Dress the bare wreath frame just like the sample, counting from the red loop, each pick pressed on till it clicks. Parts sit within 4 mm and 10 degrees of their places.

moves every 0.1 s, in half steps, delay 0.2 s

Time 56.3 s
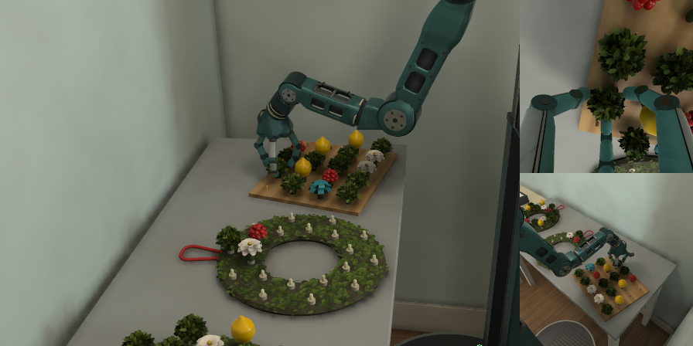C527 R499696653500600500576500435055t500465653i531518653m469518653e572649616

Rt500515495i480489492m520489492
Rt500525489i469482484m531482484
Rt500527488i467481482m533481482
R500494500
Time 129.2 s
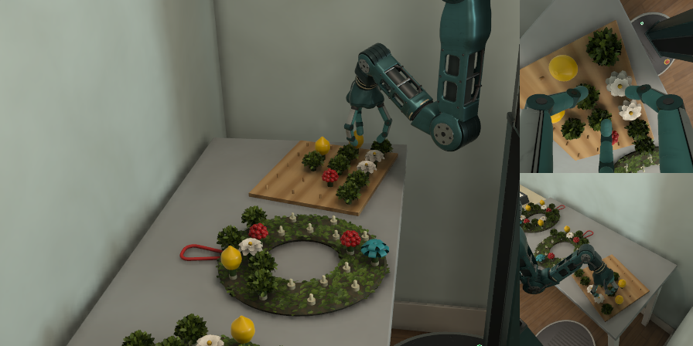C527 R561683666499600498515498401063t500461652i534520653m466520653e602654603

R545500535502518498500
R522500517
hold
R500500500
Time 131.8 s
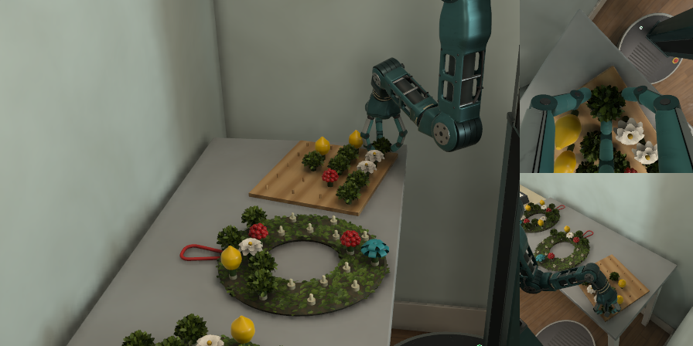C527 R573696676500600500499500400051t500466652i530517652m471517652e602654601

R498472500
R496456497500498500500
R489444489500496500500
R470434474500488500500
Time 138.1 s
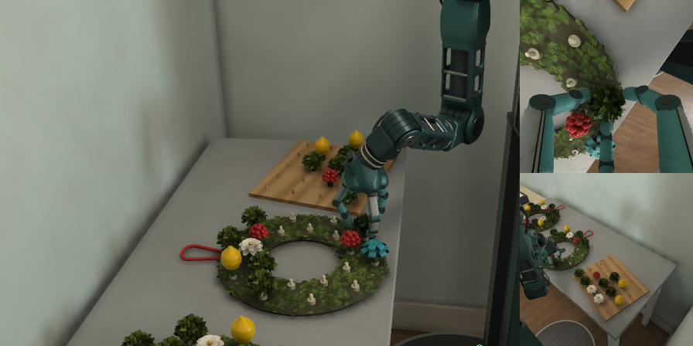C527 R546693570500600500595500468055t500465652i531518652m470518652e606654610

R489446538500516500500t500498500i502501500m498501500
R482460565500526500500t500498500m498501500
R477478586502534500500t500498501i502501501
R481492599502538500500m498501501
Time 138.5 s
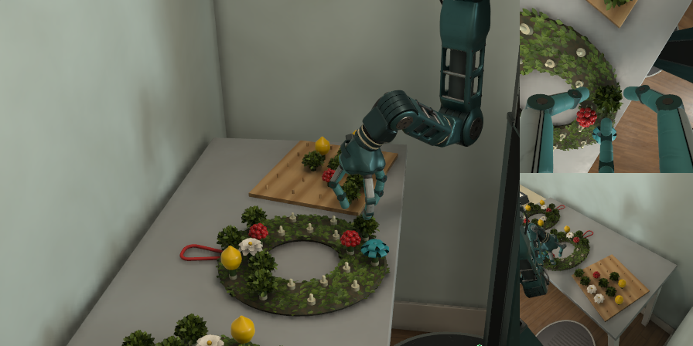C527 R544683575500600499592500461058t500463652i532519652m468518652e605654608

R485498605502540500500
R494500608500540500500
R500502607502538500500
R508502606502538502500
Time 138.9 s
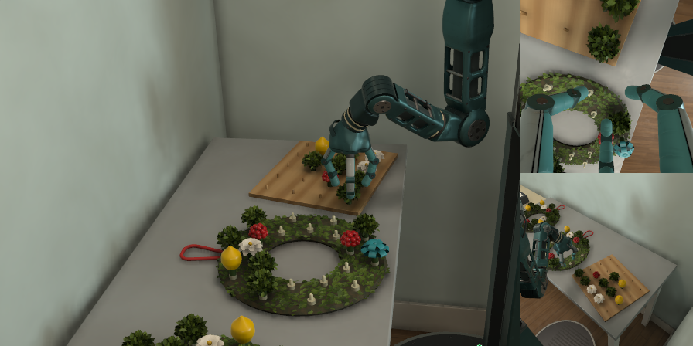C527 R541681596500600499578499438062t500461653i534520653m466520653e608654607

R514500607502540502500
R520500606502540500500
R526502606502540500500
R533502603502540500500
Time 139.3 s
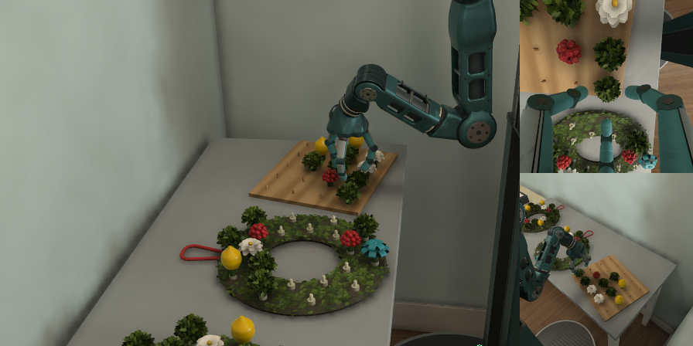C527 R543681618500600499558499418062t500461653i534520653m466520653e612654605

R541502600502540500500
R547502597502538500500
R550504594502538500500
R553506586502538498500
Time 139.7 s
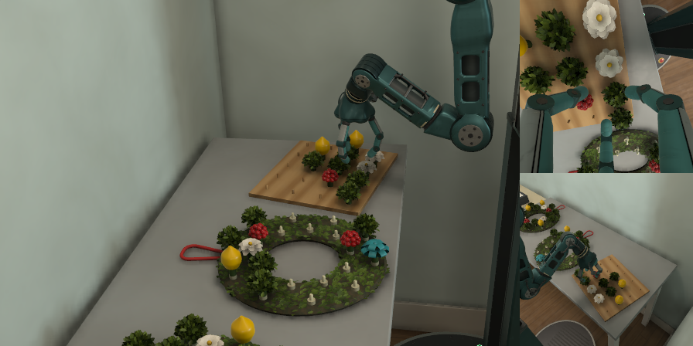C527 R550681639499600499532499405062t500461653i534520653m466520653e610654600

R554508576502536498500
R548508562504528499500
R538508546504522499500
R523506523502512498500
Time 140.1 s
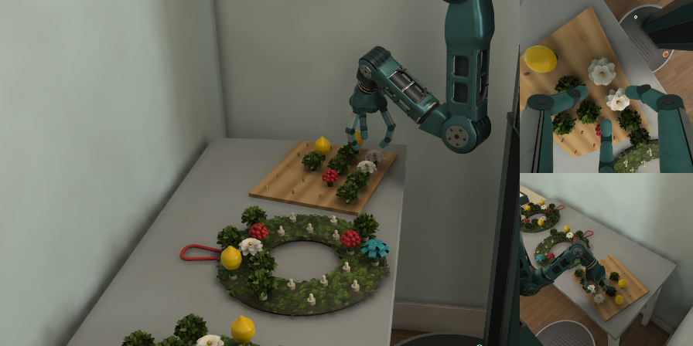C527 R561683656499600499507499400062t500461653i534520653m466520653e607654599

hold
hold
hold
R498520500
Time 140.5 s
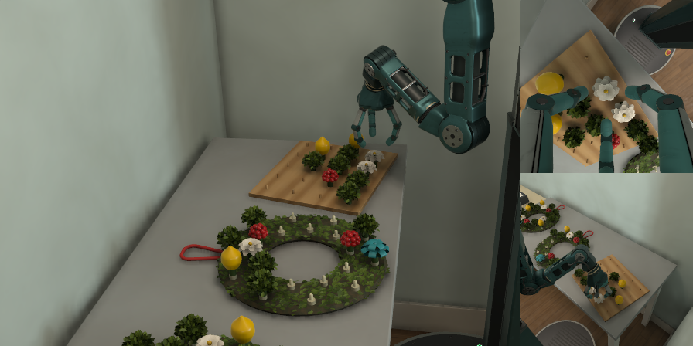C527 R565683660500600500500500400062t500461653i534520653m466520653e605654599

R500538500
R500550500
R500550500
R500542500
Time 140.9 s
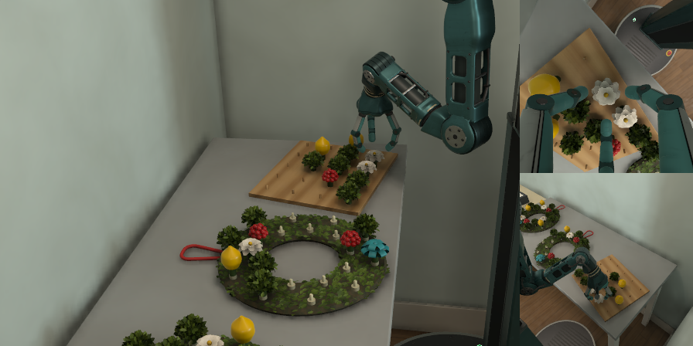C527 R565689660500600500500500400062t500461653i534520653m466520653e607654598

R500530500
R500514500
R500504500
hold
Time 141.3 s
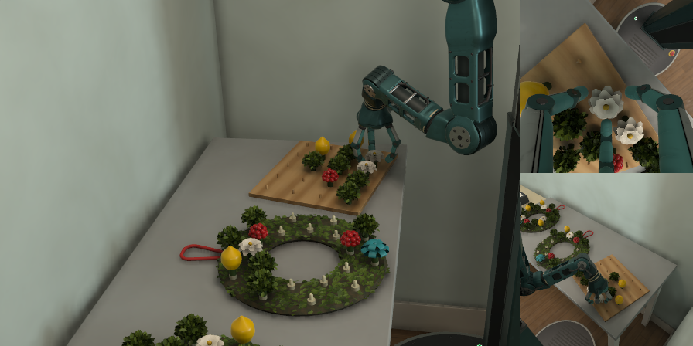C527 R565697660500600500500500400062t500461653i534520653m466520653e608654596

hold
Rt500505500i495497500m505497500
hold
Rt500505500i495497500m505497500
Rt500505500i495497500m505497500
Rt500505500i495497500m505497500
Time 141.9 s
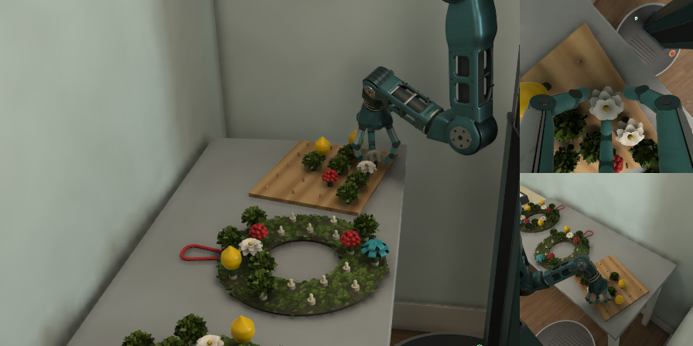C527 R565697660500600500500500400055t500465653i531518653m469518653e609654595

Rt500501500i499499500m502499500
Rt500510497i487493495m513492495
Rt500520492i475486488m525486487
Rt500527488i467481481m533481481
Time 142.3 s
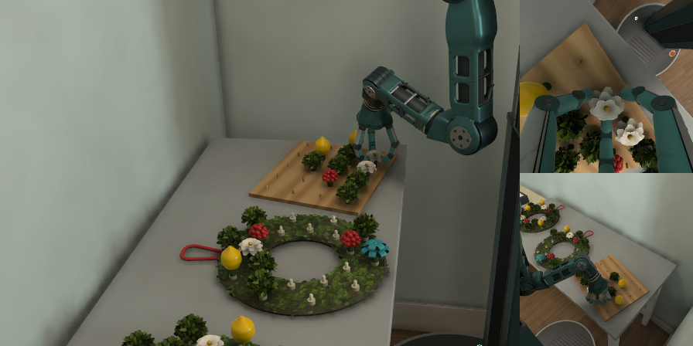C527 R565697660500600500500500400049t500468653i528516653m472516653e609654595

hold
R500492500i469482482m531482482
R500480500
R498464498
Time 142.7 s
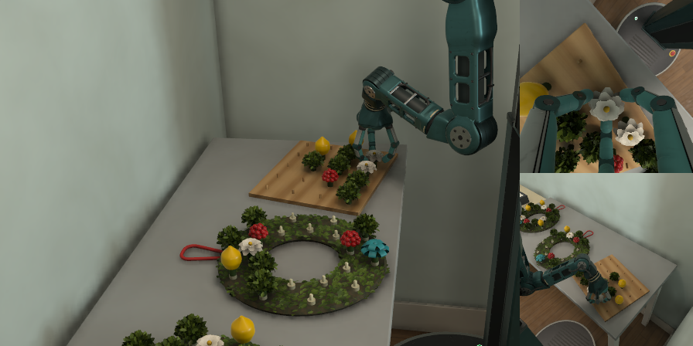C527 R565696660500600500500500400045t500470652i527515652m474515652e609654596

R495450495500498500500
R487438479500492500500
R474434457500482500500
R459440435500472500500
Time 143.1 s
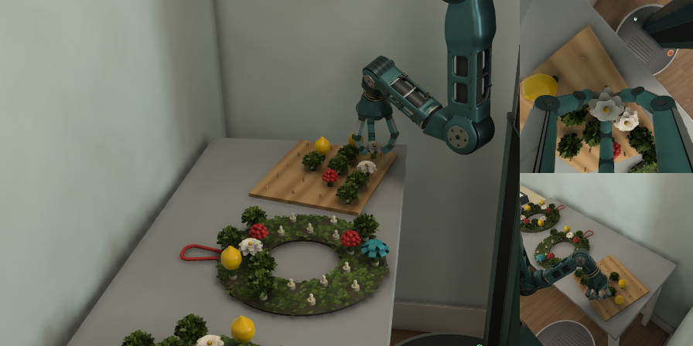C527 R564688659500600500501500400045t500470652i527515652m474515652e608654597

R451458418498464500500
R448476408498462500500
R447490400498460500500
R450496395498460500500
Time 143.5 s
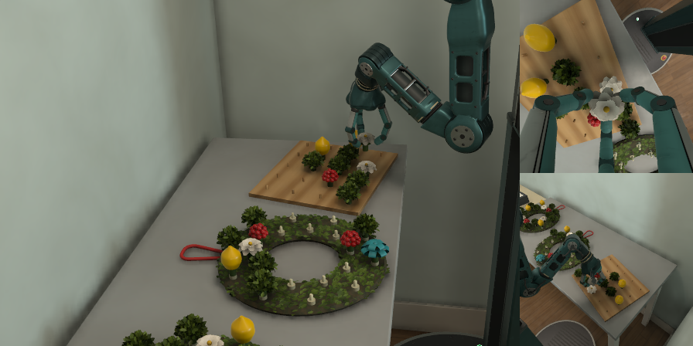C527 R556677645500600501522501402045t500470652i527515652m474515652e608654599

R452500393498460500500
R456502393498462500500
R458502392498462500500
R460502392498462500500
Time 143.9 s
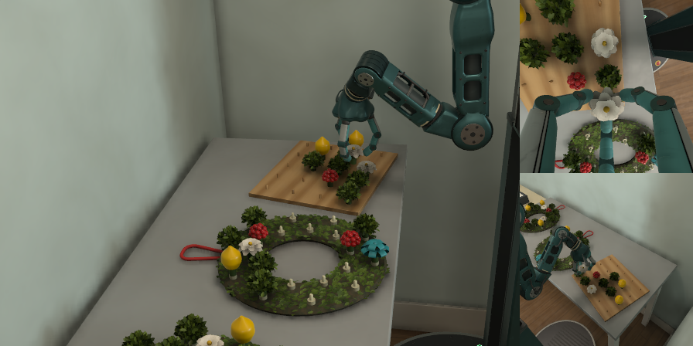C527 R546676624500600501548501412045t500470652i527515652m474515652e610654603

R464502390498462500500
R469502387498462500500
R473500386498462500500
R475500386498464498500
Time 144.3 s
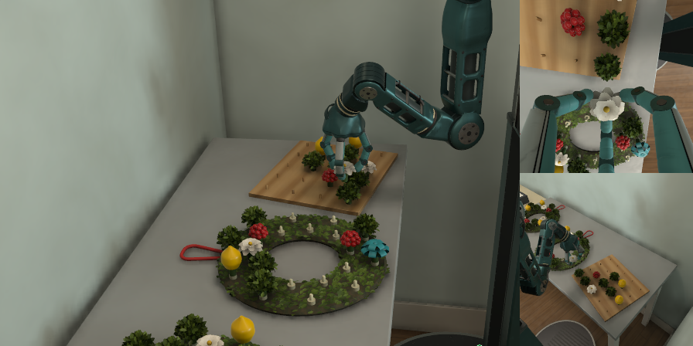C527 R538676601500600501570501429045t500470652i527515652m474515652e604654605

R477502384498464498500
R483502385498462500500
R487502385498462500500
R491500386498464500500
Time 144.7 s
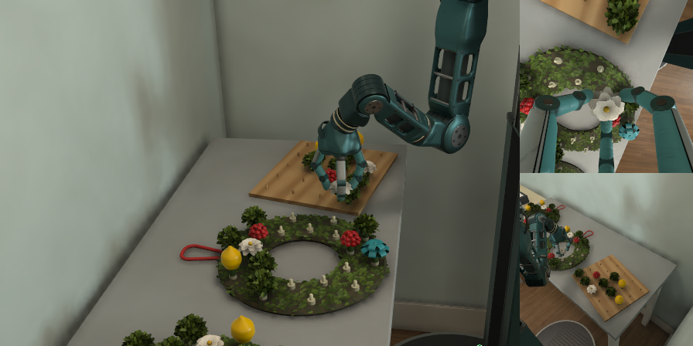C527 R533676577500600501586500449045t500470652i527515652m474515652e595654600

R496500388498464500500
R499500399498468500500
R499500417498472500500
R502500437498478500500
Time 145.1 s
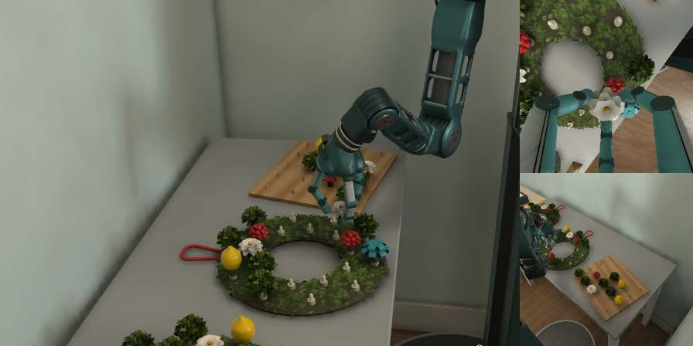C527 R532676554500600501596500474045t500470652i527515652m474515652e588653591

R502500453498484500500
R502500469498490500500
hold
hold
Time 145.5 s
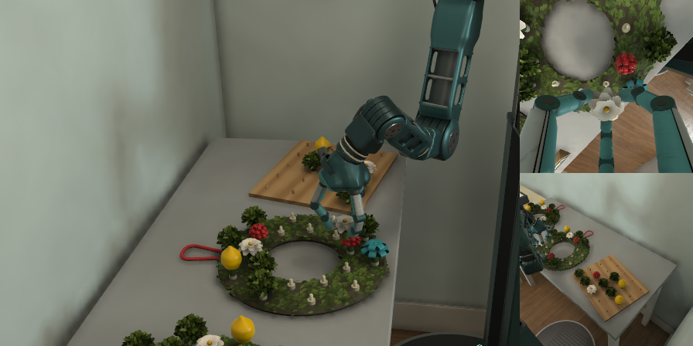C527 R532676541500600500599500488045t500470652i527515652m474515652e585651585

R500500500
hold
R500510500
R500528500
R502546502
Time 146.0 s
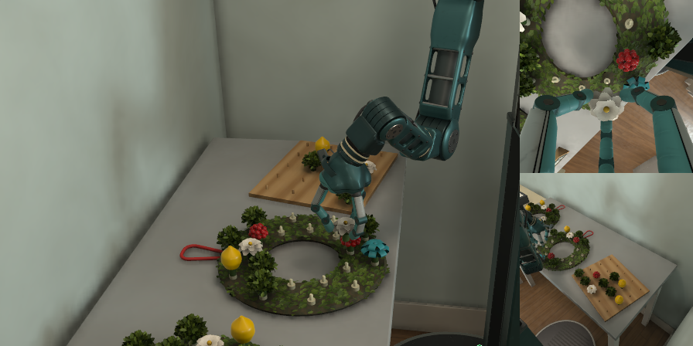C527 R532677540500600500599500489045t500470652i527515652m474515652e585651584

R502552502
R500548500
R500540500500500500500
R500530500
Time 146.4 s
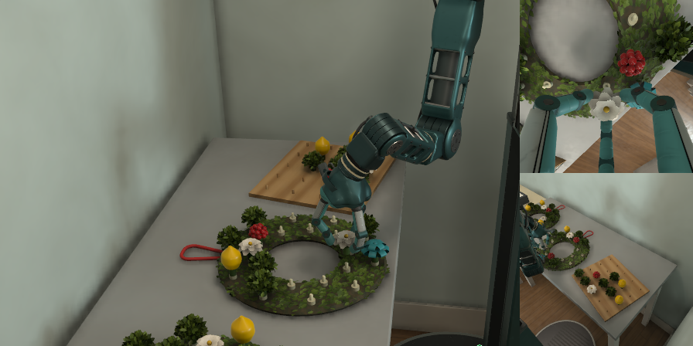C527 R532686540500600500599500489045t500470652i527515652m474515652e587652587

R500522500
R500516502
hold
hold
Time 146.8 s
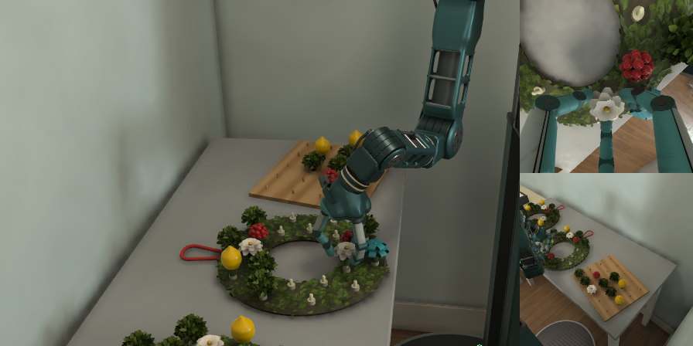C527 R532692540500600500599500489045t500470652i527515652m474515652e589652589

hold
R500508500
R500518500
R500520500
R500518500
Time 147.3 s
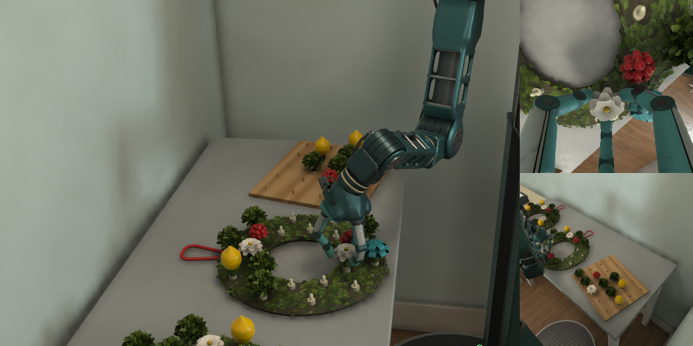C527 R532693541500600500599500489045t500470652i527515652m474515652e589652589

R500518500
hold
R500512500
R500504500
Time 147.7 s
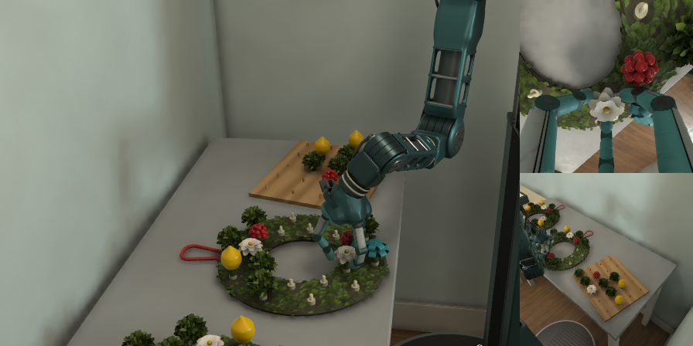C527 R532694541499600499599501489045t500470652i527515652m474515652e589652589

R500500500
R500496500
R500496500
hold
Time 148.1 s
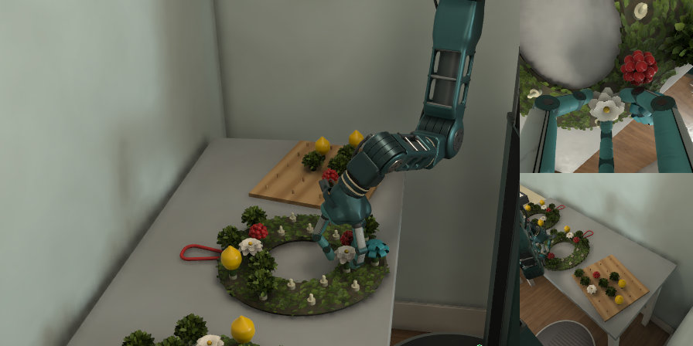C527 R532694541500600500599500489045t500470652i527515652m474515652e589652589

hold
R500498500t500513495i483490493m517490493
R500500500t500501500i499500500m501500500
Rt500499500i501500500m499500500
R500498500t500499500i501501500m499501500
R500482500t500499500i501501500m499501500
R499464506t500498500i502501500m499501500
R500454528500504500500t500498499m498501499
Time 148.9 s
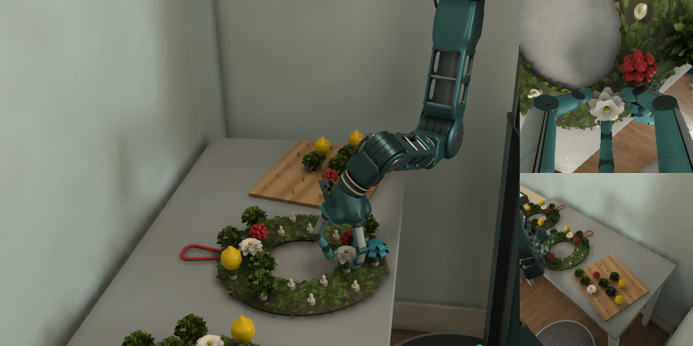C527 R532694541500600500599500489050t500467652i529517652m472516653e589652589

R501456554500510500500t500498500m498501500
R501472585500516500500m498501500
R500486607500520500500t500499500
R501496617502520500500t500499500i501500500
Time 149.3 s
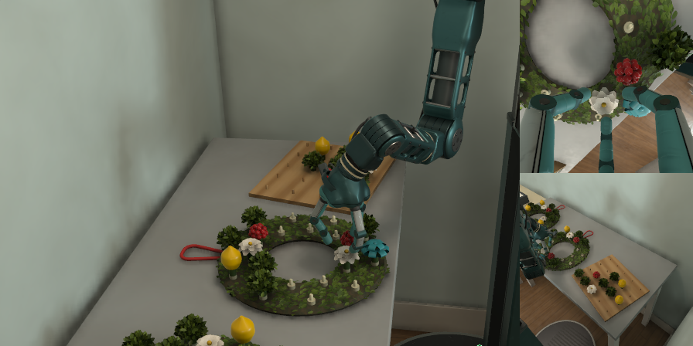C527 R532685546500600500599500486054t500465652i530518652m470517652e589653591

R501498617502520500500
R501500615502520500500
R501502615502520500500
R501502617502520500500
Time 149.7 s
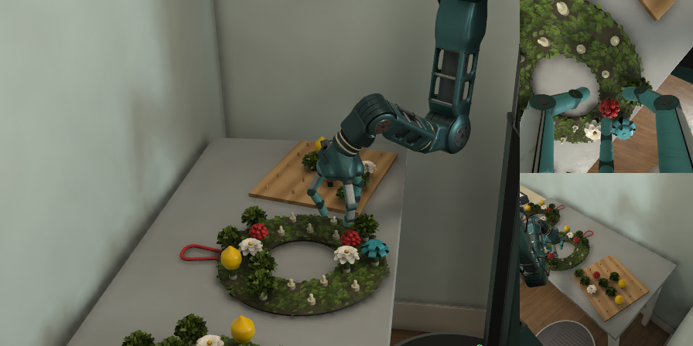C527 R532683569500600500596500472055t500464652i531518652m469518652e596654601

R501500617502522500500
R499500615502522500500
R499500615502520500500
R501500615502520500500
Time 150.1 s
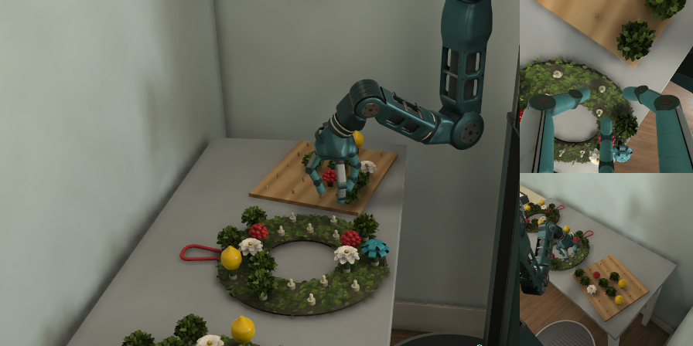C527 R533684594500600500591500458056t500464652i531518652m469518652e605654605

R499500615502520502500
R498500611502520502500
R499500601502518500500
R499500583502514500500
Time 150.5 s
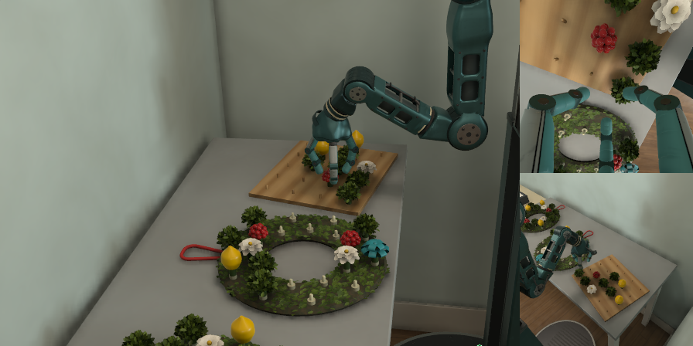C527 R533684618500600500583500445056t500464652i531518652m469518652e607654604

R500500563502510500500
R500500534
hold
hold
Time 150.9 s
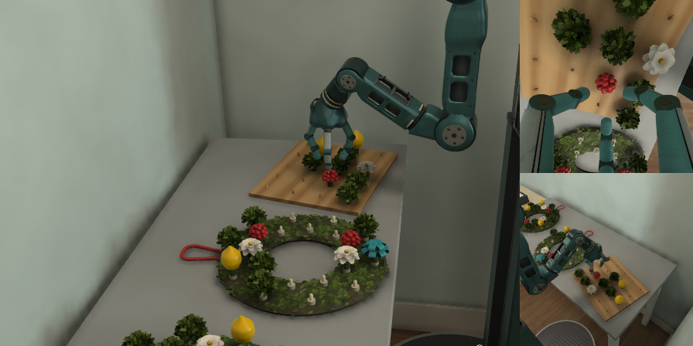C527 R533684637500600500577500436056t500464652i531518652m469518652e601654604

hold
R500518500500502500500
R500536500
R500548500
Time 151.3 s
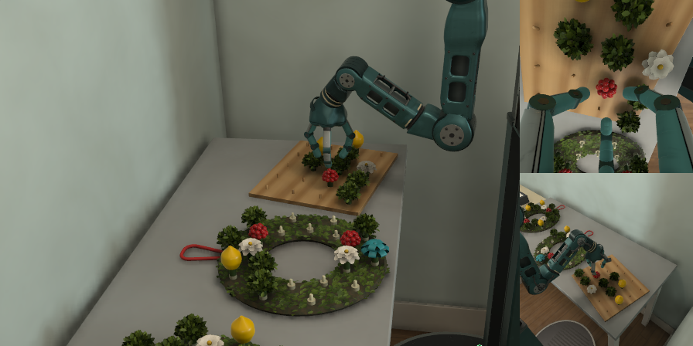C527 R533684637500600500577500436056t500464652i531518652m469518652e601654604

R502550500
R502542500
R500528500
R500514500
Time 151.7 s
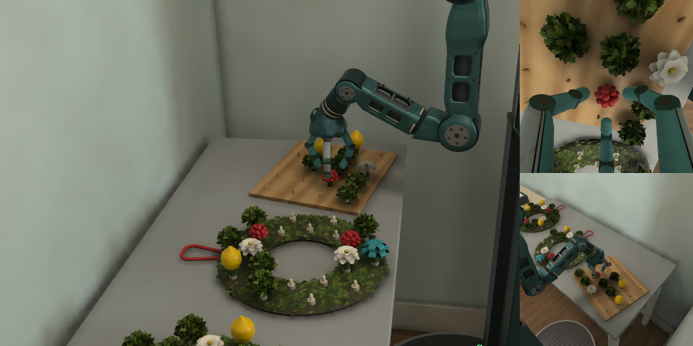C527 R533694637501600500576500435056t500464652i531518652m469518652e605654602

R500506500
hold
hold
Rt500502500i498499500m502499500
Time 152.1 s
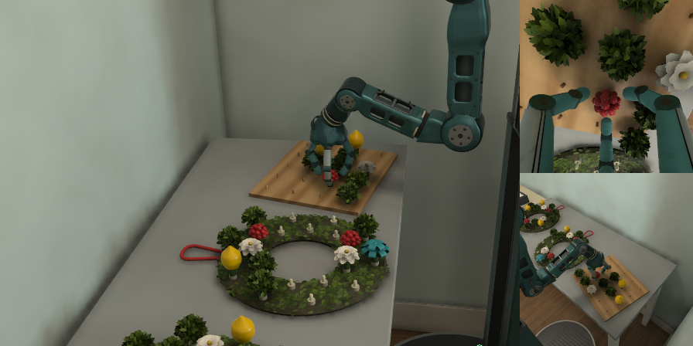C527 R533696637500600500576500435056t500464652i531518652m469518652e606654602

Rt500504500i496498500m504498500
Rt500504500i496498500
Rt500504500i496498500m504498500
Rt500504500i496498500m504498500
Rt500504500i496498500m504498500
Rt500504500i496498500m504498500
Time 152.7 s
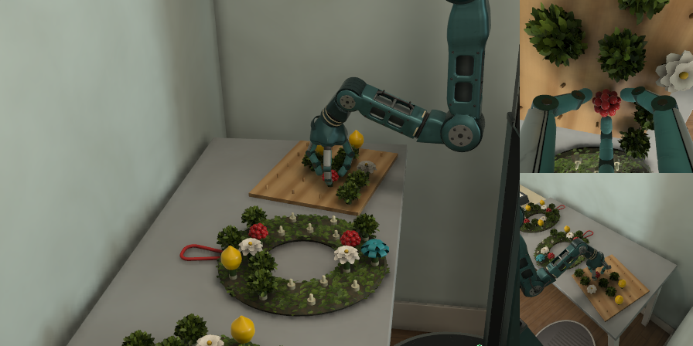C527 R533696637500600500576500435047t500468652i527516652m473516652e606654602

Rt500504500i496497500m504498500
Rt500508497i489493495m511494495
Rt500517493i477487488m523487488
R500498500t500525488i469482480m531482480
R500486500t500524488
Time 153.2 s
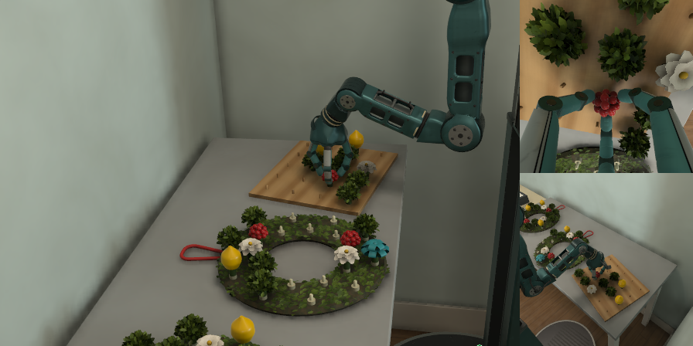C527 R533696637500600500576500435039t500472652i524514653m476514653e606654602

R500472500
R499458496m529483482
R500446486500498500500
R499438462500496500500
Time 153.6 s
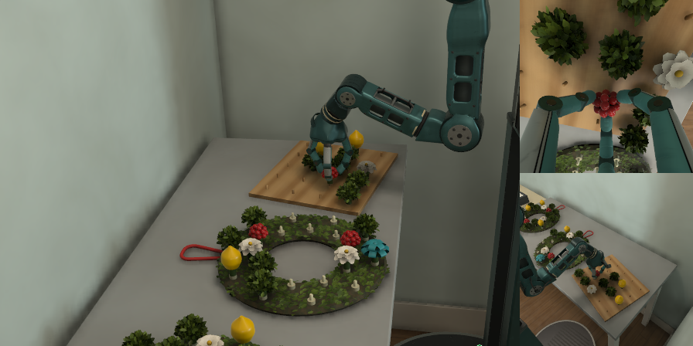C527 R533693637500600500576500435036t500474652i523513652m477513651e605654603

R500438437500494500500
R501450413500492500500
R501466397498490500500
R502482389498488498500
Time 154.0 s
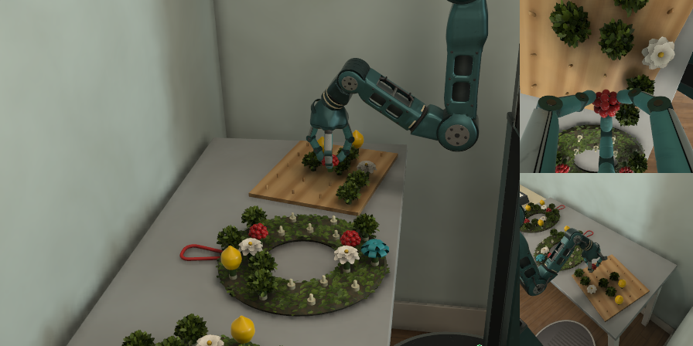C527 R533680628500600501578501437036t500474651i523513652m477513652e603654604

R502494389498488498500
R502500387500490498500
R502502387498490500500
R502500387498488500500
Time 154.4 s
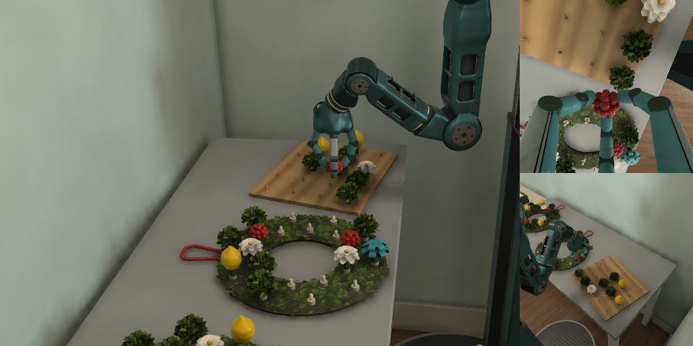C527 R533677608500600501582501443036t500474651i523513652m477513652e603654604

R502500387498488498500
R502500387498490498500
R502502387498490500500
R502502389500488500500
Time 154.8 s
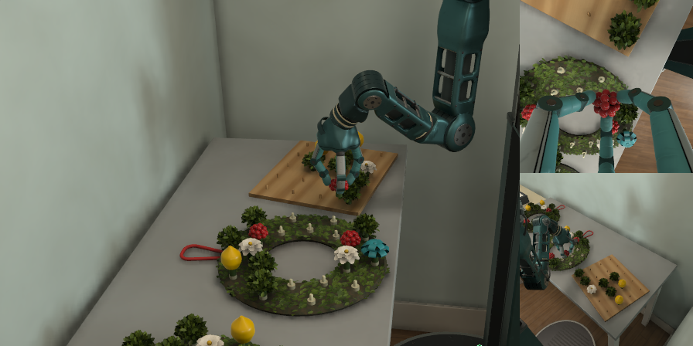C527 R534677584500600501587501450036t500474651i523513652m477513652e597654602

R502500389500488498500
R502500387498488498500
R502500389498490500500
R502500391498490500500
